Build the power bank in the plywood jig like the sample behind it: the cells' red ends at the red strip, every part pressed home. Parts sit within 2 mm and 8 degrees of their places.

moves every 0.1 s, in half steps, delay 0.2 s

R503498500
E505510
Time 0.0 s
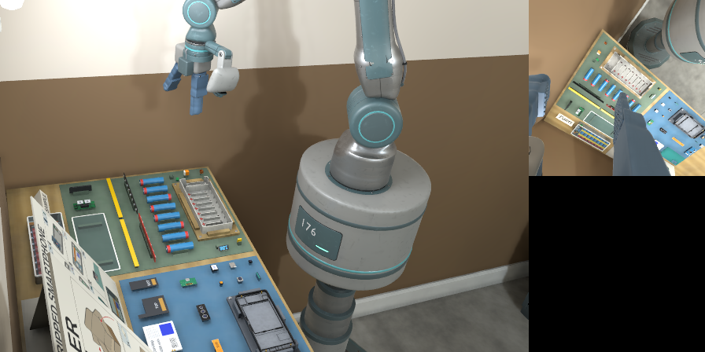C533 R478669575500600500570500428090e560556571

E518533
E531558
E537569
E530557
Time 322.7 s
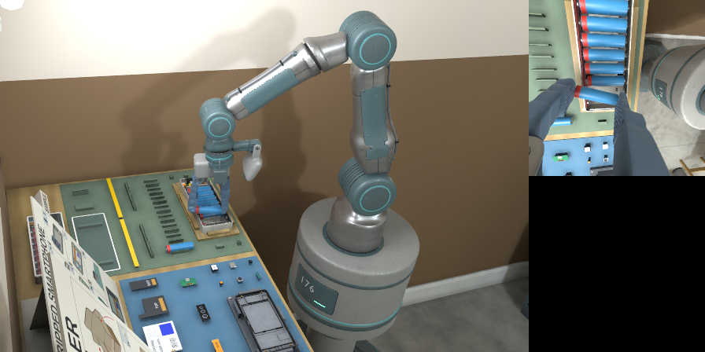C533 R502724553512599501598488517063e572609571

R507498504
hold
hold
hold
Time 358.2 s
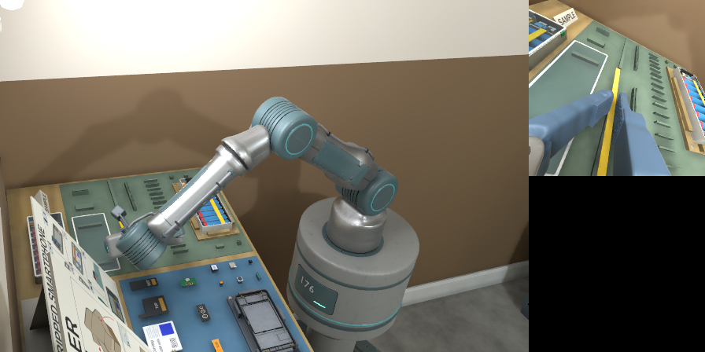C533 R449732529477558578591485538007e530646528

R505456503
R517468514
R530484527
R544488542500502500500
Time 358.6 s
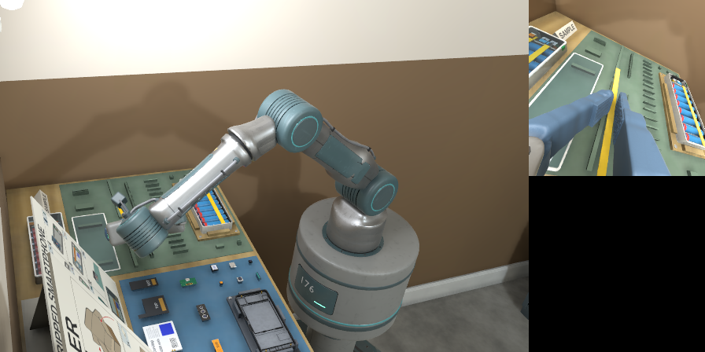C533 R450722530477558578591485539007e533641530

R556488550
R561490553
R560492555500502500500
R558494553
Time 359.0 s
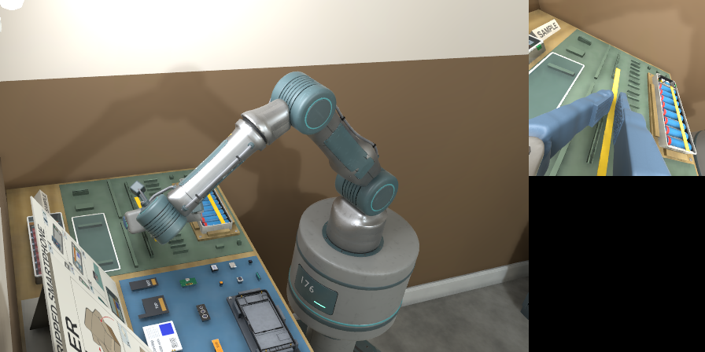C533 R459721538477558578591485538007e538634535

R558496553500504500500
R558500553
R558502554
R558504554
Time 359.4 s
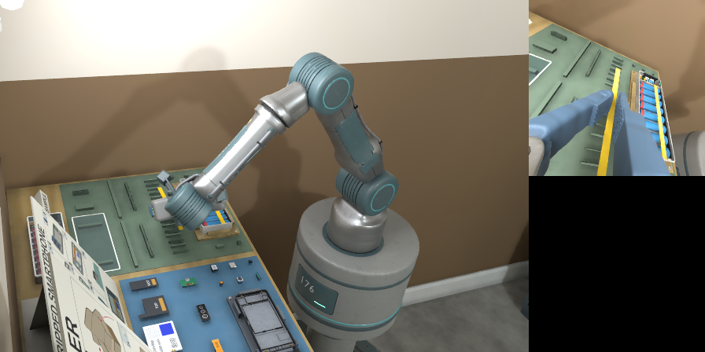C533 R473720551478558578592486537007e548624544

R557506551500502500500
R549506543
R536504532
R527502522
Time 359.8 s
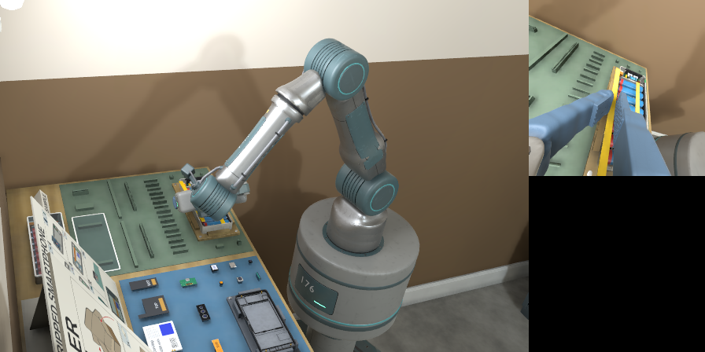C533 R484722562478558578592486537007e555618550

R519502515500504500500
R509504508
R505506503
hold
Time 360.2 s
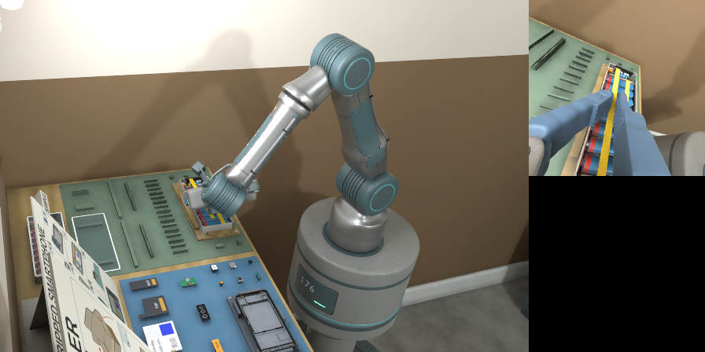C533 R488723565479558579593486535007e557617551

R503500499
hold
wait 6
R501506503498502499500
R501514503498504499500
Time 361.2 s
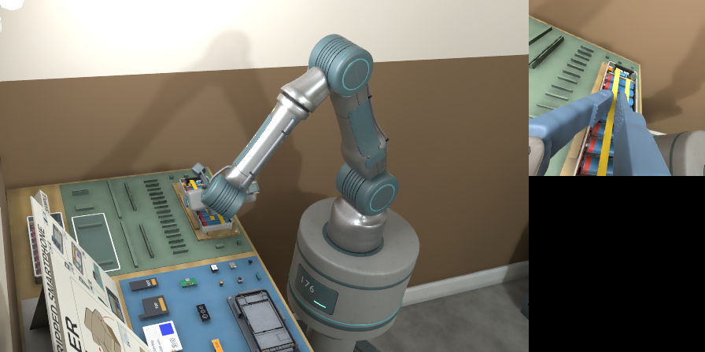C533 R488724565479558579593486535007e556617551

R502514501
R502508501500502500500
R502502501
hold
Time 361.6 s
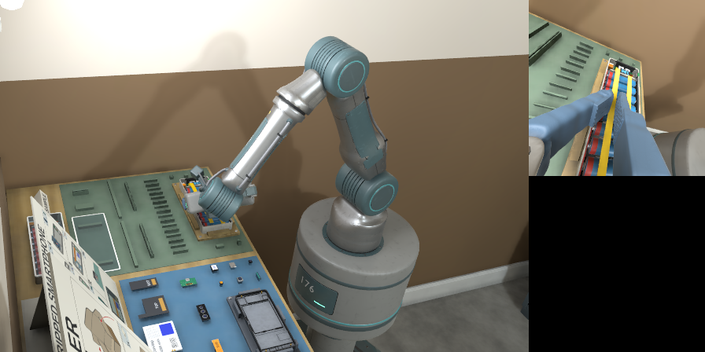C533 R488727566481559579593486533007e554619550

hold
R503496499500500500503
hold
R502496501
hold
